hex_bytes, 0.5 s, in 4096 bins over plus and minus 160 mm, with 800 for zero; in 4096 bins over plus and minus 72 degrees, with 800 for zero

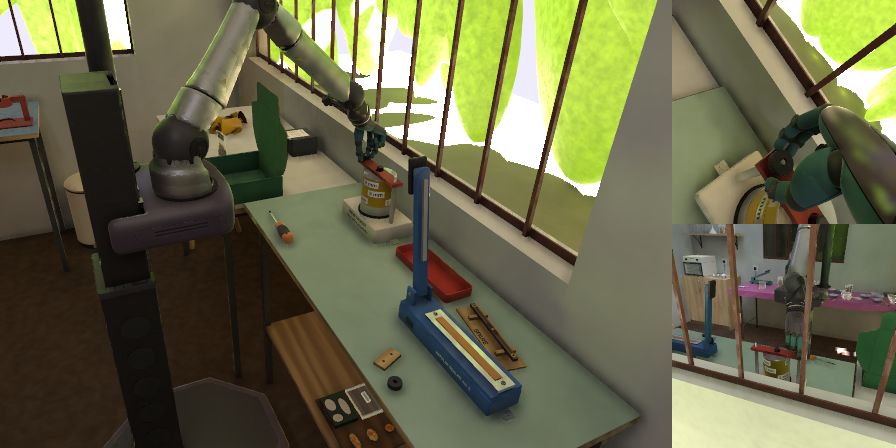R 109 607 1482, 0 100 -2, 61 1 79, 32, tips 15 24 125, 24 70 125, 6 70 125, -10 40 64, -22 39 59. Base. Camera 803, 2 50 87, 100 -3 0

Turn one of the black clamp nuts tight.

8078097F37FF8011CCACF8008008008008008008008008008007FF80F7FD800810800800800
